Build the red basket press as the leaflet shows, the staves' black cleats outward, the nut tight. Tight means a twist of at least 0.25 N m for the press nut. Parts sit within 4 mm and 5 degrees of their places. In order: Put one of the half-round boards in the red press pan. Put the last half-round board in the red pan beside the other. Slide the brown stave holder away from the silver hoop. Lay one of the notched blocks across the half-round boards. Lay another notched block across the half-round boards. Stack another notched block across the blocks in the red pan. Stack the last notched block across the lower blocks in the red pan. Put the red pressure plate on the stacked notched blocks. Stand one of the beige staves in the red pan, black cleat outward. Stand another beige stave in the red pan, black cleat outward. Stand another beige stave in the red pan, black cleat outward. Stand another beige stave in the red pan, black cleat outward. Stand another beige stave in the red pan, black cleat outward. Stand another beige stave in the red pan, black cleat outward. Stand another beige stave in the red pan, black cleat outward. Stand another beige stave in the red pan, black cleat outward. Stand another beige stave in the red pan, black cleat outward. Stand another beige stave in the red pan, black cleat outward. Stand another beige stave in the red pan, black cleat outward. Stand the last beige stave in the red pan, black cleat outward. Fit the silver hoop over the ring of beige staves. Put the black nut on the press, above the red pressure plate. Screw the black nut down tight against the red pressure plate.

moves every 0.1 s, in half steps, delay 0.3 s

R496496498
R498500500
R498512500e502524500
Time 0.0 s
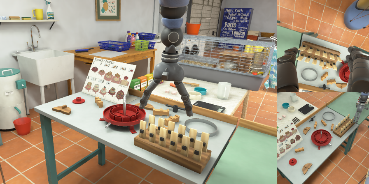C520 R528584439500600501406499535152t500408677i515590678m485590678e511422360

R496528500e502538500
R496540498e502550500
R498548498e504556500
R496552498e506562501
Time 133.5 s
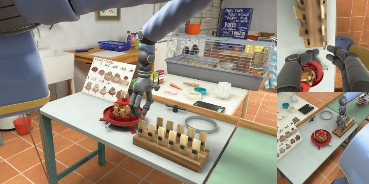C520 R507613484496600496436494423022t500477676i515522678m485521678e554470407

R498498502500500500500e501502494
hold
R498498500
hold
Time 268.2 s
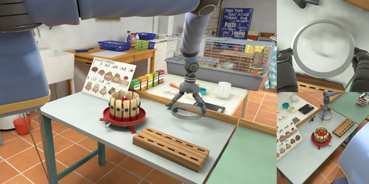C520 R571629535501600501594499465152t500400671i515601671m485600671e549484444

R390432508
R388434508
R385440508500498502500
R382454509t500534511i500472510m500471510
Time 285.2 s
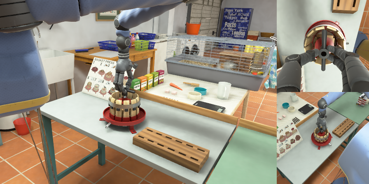C520 R483602540505600505443506418022t500478676i515522678m485522677e542475458

hold
R496502500500524500500
R496500500500550498500
R496500498500576498500
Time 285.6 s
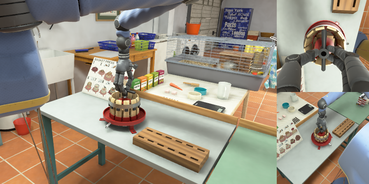C520 R484602540505600504443506418022t500478676i515521678m485522677e541475459

R496500498500592500500e499524508
R496500498500600500500
R496500498500600498500
R496500498500598498500e493504513
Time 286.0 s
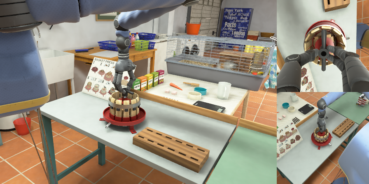C520 R484602540506600503420506440022t500478676i515521678m485522677e541477460

R496500498498594500500e491480513
R496500498498590500500
R496500498500590500500e498494502
R496498498500594500500e496484502
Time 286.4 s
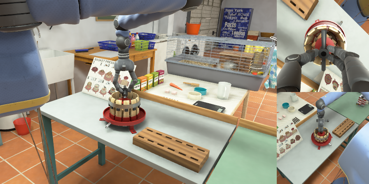C520 R484602540506600499401506508022t500478676i515521678m485522677e541480461

R494496497500596498500
R494494497500590498500e498492500
R496492498500576500500e490452503
R496492498500546500500e485442506
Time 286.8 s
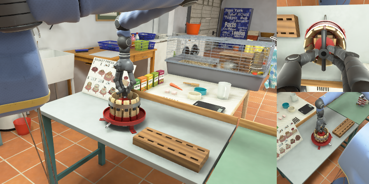C520 R484602539503600495427506568021t500478676i515521678m485522677e540477462

R496492500500520500500e492470503
hold
hold
R496494500t500522491i500479492m500480493
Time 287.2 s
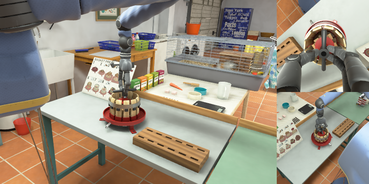C520 R483602539500600494472506596022t500478676i515521678m485522677e538470463

Rt500507498i500494498m500494498
Rt500499500i500501500m500501500
Rt500498500i500502500m500502500
Rt500497500i500503500m500503500
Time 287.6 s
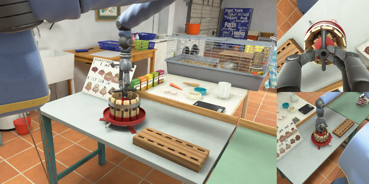C520 R483602539500600494474506596022t500477676i515521678m485522677e538469463

Rt500496500i500504500m500503500
Rt500491500i500509500m500508500
R498498500m500508500
Rm500505500
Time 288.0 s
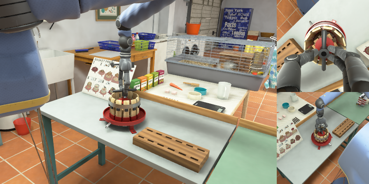C520 R483602539500600494474506596028t500474676i515525678m485526678e538469463

hold
R498494500
R496476500504500500500
R496462500508500501500
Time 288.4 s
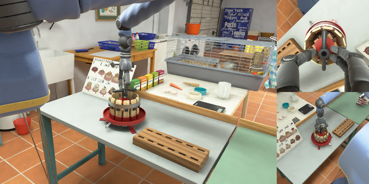C520 R483602539500600494474506596044t500466676i515533678m485533678e538469463

R498462500508500501500
R498472500506500501500
R498486502
hold
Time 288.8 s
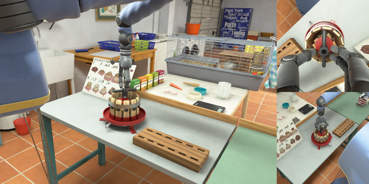C520 R483597539500600498474502596045t500466676i515533678m485533678e539467460

R496498500
R496498500
hold
hold
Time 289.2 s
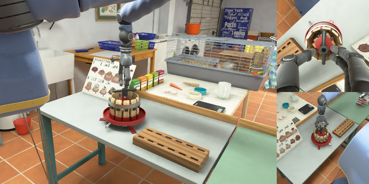C520 R484595539499600500474500596045t500466676i515533678m485533678e540465457

R484498520t500504500i500494499m500496500e490498521
R471498541
R464498554i500495500
R464498554t500504500i500496500m500496500
R484504551t500504500i500496500m500496500
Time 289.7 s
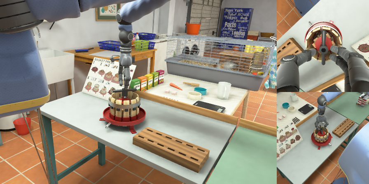C520 R483595540499600500474500596044t500466676i515533678m485533678e539465459

R508512541t500504500i500495500
R529524525t500504500i500495500m500496500e499518508
R545532513t500504500i500496500m500496500e506520497
R561526499t500504500i500495500e519516476
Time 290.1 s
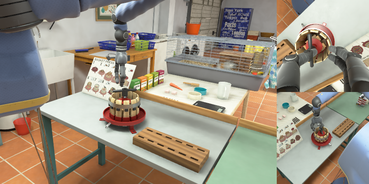C520 R477595551499600499474501596033t500472676i515526678m485528678e534466469

R570514485t500504500i500495500m500496500e527508459
R571504457t500504500m500496500
R562498428t500504500i500495500
R536498407t500503501i500495500m500496501e539496416
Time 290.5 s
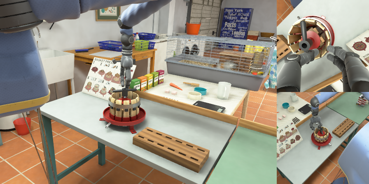C520 R486601555499600499474501596023t500477676i515521678m485523678e535470469

R505498398t500503501m500496501e535494417
R468498404t500503500i500495500m500496500e525498438
R439498417t500504500i500495500m500494500e514500463
R411500446t500505500i500499500m500494500e500502502
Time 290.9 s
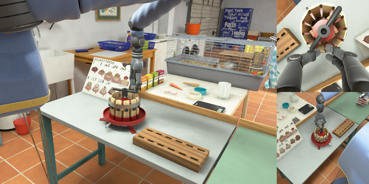C520 R499602541499600500474500596013t500482676i515516678m485520678e543469453

R398500475m500495500e488506535
R394500511498500500500t500504500i500503500m500494500e475510568
R401498540t500504500m500494500e467512583
R422498570t500506497i500494498m500495498e460512588
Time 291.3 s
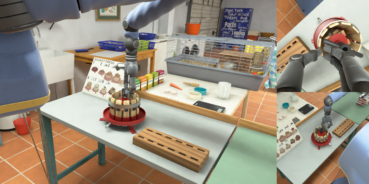C520 R489602524499600500474499596004t500486676i515511678m485514678e546468446

R448500591t500513494i500487496m500490495e459508582
R483500601t500518491i500482494m500489494
R515500600t500513494i500488496m500491496
R549498586t500506497i500495498m500496498
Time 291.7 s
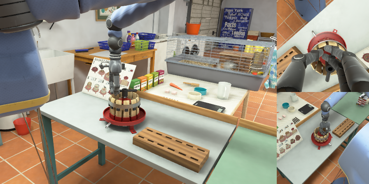C520 R469602531500600500474500597000t500491676i515513678m485505677e538469463

R575498567t500501500i500499500m500500501e500504502
R593498534t500498501i500502501m500502501e515498477
R598498503m500502501e527496457
R594498466e537496436
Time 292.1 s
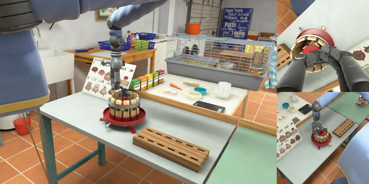C520 R472602551499600499474501597000t500495674i515505676m485505676e532471474

R581498438m500499500e543496420
R554498413t500503499i500497499m500497499e544496412
R523498400t500501500i500499500m500499500e540494412
R485498400t500500501e530494427
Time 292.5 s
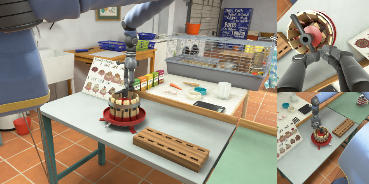C520 R492602553499600499474500597000t500493675i515507677m485507677e537469466

R454500408t500500501e520500450
R423500431t500501500m500499500e508504483
R404500455e497506514
R394498491e480508552
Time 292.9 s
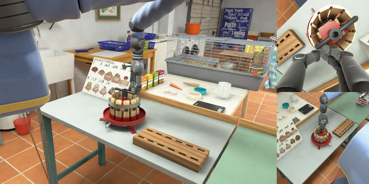C520 R499602533499600500474499597000t500493676i515508678m485507678e545468448

R397498523e472510573
R415500557i500499500e462512586
R437500580e461512584
R467498581e467510565
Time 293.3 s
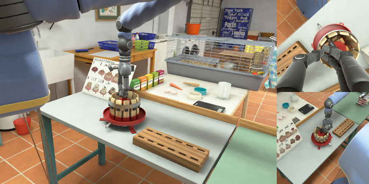C520 R481603523500600500474500597000t500494676i515507678m485507678e544468451

R492500572e480508540
R510500557
R514498540
R510496521
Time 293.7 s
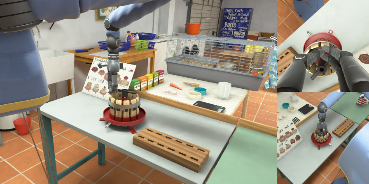C520 R467603537500600499474501597000t500493676i515507678m485506678e535469468

hold
hold
hold
hold
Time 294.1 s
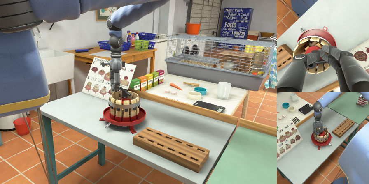C520 R470603546499600499474501597000t500493676i515507678m485506678e533470472

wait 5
R508498521
R522498543
R553500552e497502506
R580500543e507498489
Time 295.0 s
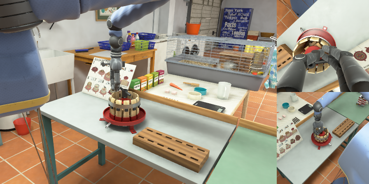C520 R470603546499600500474500597000t500493676i515507678m485506678e533470472

R599498511e522496462
R598498472t500502499i500498499m500498499e535500441
R583496437e543498422
R560498414t500501500i500499500m500499500e544494412
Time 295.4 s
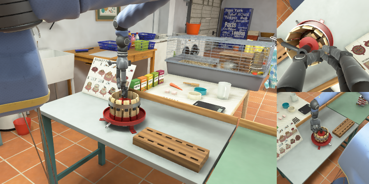C520 R481603556499600499474501597000t500493676i515507678m485506678e533470473

R525500398i500499500e540494412
R487498398e532496423
R452498408t500499500e519502452
R424500425t500502499i500497499m500497499e508504481
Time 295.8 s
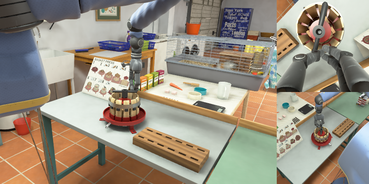C520 R499603545499600500474500597000t500494676i515507678m485506678e541469457

R402500457t500499500i500499500m500499500e494504517
R390500490t500500499i500499500e482508550
R394500529t500500499e469510579
R407500560t500501500e460510592
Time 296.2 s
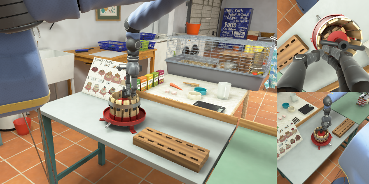C520 R491603525500600500474500597000t500493676i515507678m485506678e546468446

R436498588i500499499m500499499e456510590
R467498601t500502500e460514576
R505498603t500501500i500500499m500501500e470508553
R540500597e480510534
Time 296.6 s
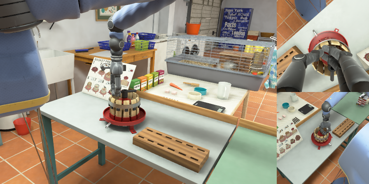C520 R471603529500600500474500597000t500492676i515506678m485505678e539469461

R572498574i500499500e497506506
R593498548m500499500e512502483
R602498509e527500459
R599498475t500503499i500498499m500497499e537498440
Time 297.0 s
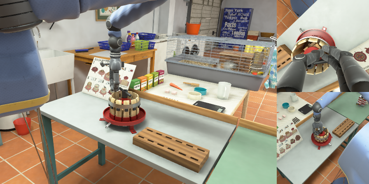C520 R470604550499600499474501597000t500493676i515507678m485506678e531470474

R583498441t500501499i500499499m500499499e543496422
R561498416e544494412
R527498400t500499500i500499500e540494414
R493498397t500501500e535498421
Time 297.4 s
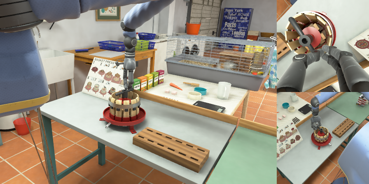C520 R491604554499600499474501597000t500493676i515506678m485506678e536469467

R454500404i500498500e522500446
R426500424t500505498i500495498m500496499e508504479
R402500455e494504517
R393500488t500506497i500495497m500495498e485508547
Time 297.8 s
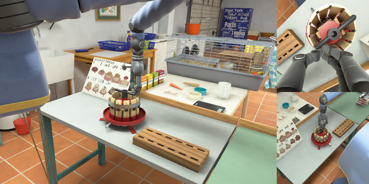C520 R499604534499600500474499596000t500493676i515507678m485506678e544468449

R393500525i500496498e470510577
R407498556i500495498m500495498e460510590
R437498584t500508496i500494497m500494497e456510588
R467500597e462512572
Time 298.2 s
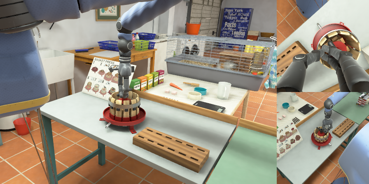C520 R481604523500600500474500597000t500494676i515505678m485506678e544468451

R498500588t500505498i500496499m500497499e473512549
R522498573t500502499i500498500m500499500e485508527
R533498548t500499500i500501500m500501500e497504506
R531498532t500499500i500501500m500502501
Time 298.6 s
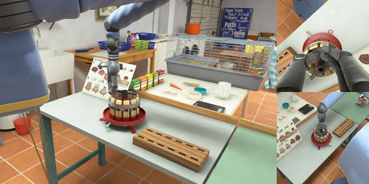C520 R467604538500600499474501597000t500494676i515505677m485504677e534469470

R518498518
Ri500499500m500502501
Rm500503501
hold
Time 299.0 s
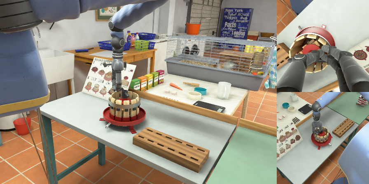C520 R472604550499600499474501597000t500492676i515506678m485503677e532470474

hold
hold
Rm500504501
hold
hold
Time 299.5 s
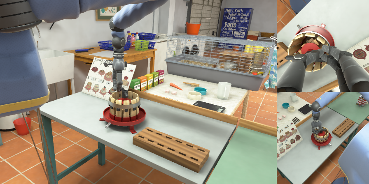C520 R473604551499600499474501597000t500491676i515505678m485503677e532470474

Rt500501499
R502498500
R495498493t500493500i500507500m500512502
R486494484t500479501i500520501m500524503
R480478478t500473501i500527501m500531502
R480458478t500476500i500524500m500525500
R486432482e500454480
R489412489t500495500e499440476
